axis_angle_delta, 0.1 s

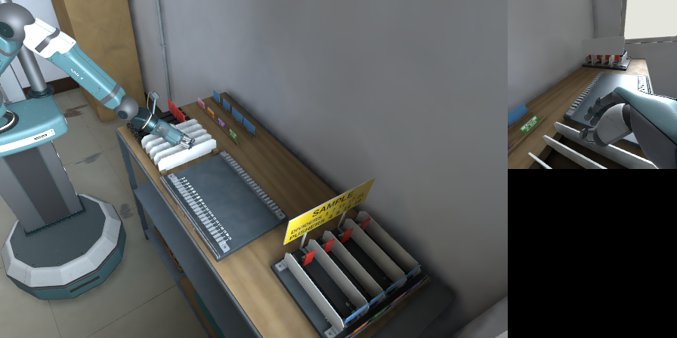R 446 531 118, -12 70 -71, 99 10 -7, 15, tips 15 32 125, 24 61 125, 6 62 125. Base. Camera 1311 122 948, -53 45 -72, 59 81 7

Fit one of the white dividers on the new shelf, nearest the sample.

position: 0.0 -0.2 -0.7; rotation: -0.05 0.76 -0.64 0.3; gripper: 1.4; index: 0.0 0.0 0.0; middle: 0.0 0.0 0.0
